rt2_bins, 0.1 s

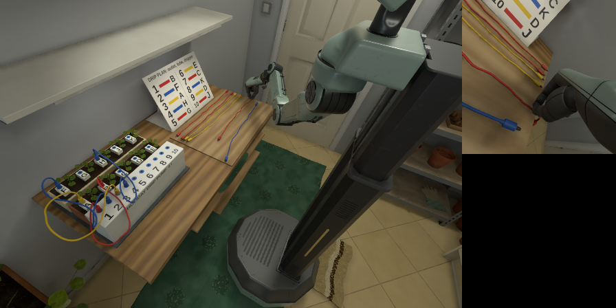R 517 -565 829, -1 -17 -99, 100 -6 0, 0, tips 19 49 148, 24 62 150, 8 54 76, -14 52 67. Base. Camera 88 675 1613, 27 -64 -72, -88 -47 9

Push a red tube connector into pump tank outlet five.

0 128 125 137 133 125 124 255 127 125 129 127 131 129 128 128 129 128 128 129 128 128 128
